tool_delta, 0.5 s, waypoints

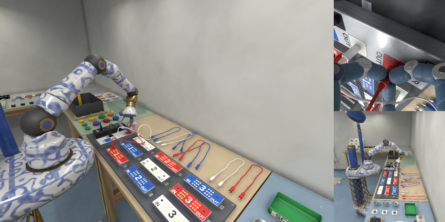R -234 487 876, -5 81 -58, 90 29 32, 7, tips 0 -13 131, 7 4 128, -12 6 131. Base. Camera 538, 1 37 93, 100 -1 0

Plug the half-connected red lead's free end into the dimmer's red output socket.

R500499499497507500499t500500500i500499500m500500500 B500500500
